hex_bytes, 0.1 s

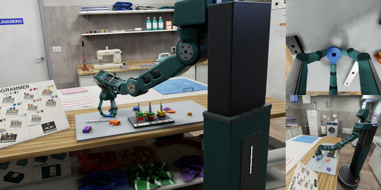R -218 447 1421, 0 100 0, -24 0 -97, 43, tips 0 -29 152, 27 16 152, -25 15 152. Base. Camera 473, -1 23 97, 100 5 0

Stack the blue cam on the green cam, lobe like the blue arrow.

8038017C0800800800CEA8007F480081680B80C7E880C80C800800800
